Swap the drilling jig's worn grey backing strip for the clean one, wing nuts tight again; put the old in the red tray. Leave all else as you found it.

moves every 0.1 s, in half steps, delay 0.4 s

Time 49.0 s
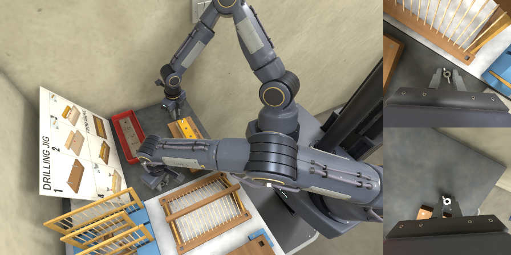C551 R482678415501600500561500579017e532563436 L473678332500600500439500421019e541588306

R503472500 L503474500
R503446498 L504446502
R508420490 L512420506
R512410479 L526416513
R522420455 L548430530
R532438431 L569450547
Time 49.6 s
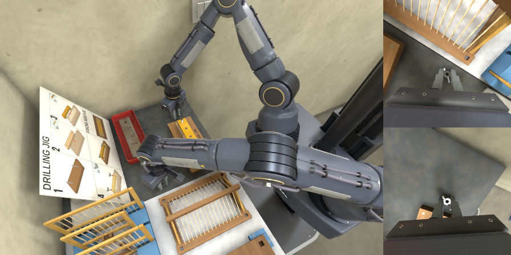C551 R482677415501600500561500579017e533562436 L473677332500600500439500421017e541587306

R536468426 L581466556
R532494434 L583474559
R522514455 L584484561
R511522478 L583492559
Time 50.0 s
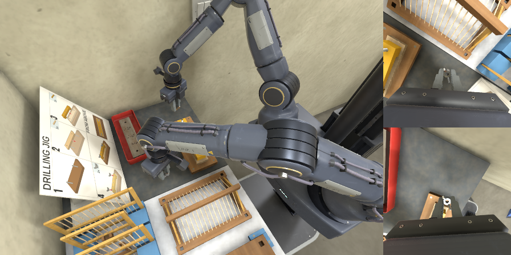C551 R484660410500600500561500579017e543553431 L478661335500600500439500421017e546576306

R505518494 L576500552
R503508498 L564506543
L543516526
R502498499501500502500 L521522512
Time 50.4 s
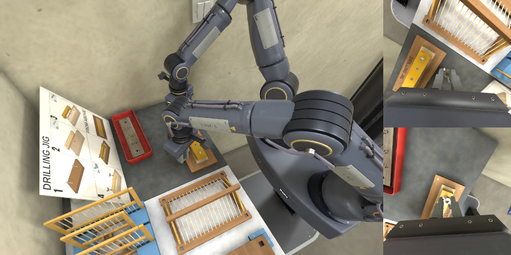C551 R490657397501600500561500579017e544550427 L495656348500600500439500421017e555564309

L507518503
L503508500
hold
hold
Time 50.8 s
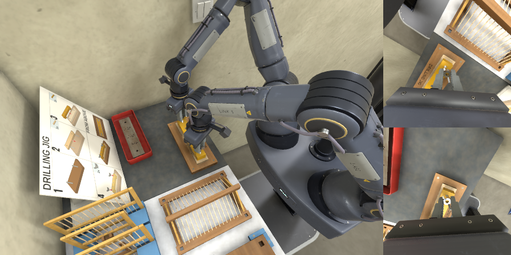C551 R491660396501600500561500579017e542551428 L508657357500600500439500421017e560559314

hold
hold
hold
R502500499 L503500498
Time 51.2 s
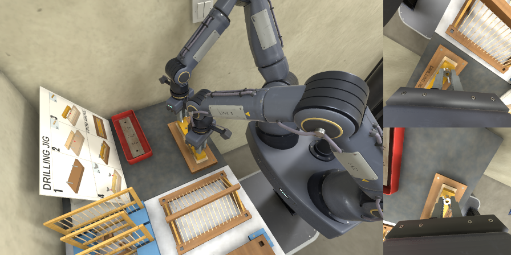C551 R491660396500600500561500579017e542551427 L508660357500600500439500421017e560560314

R502504499 L503504498
R502508499 L502508499
R503508498 L502510499
R503508498 L502508499
R503508500 L503508498
R503508500 L504508499
R502508499 L504508499
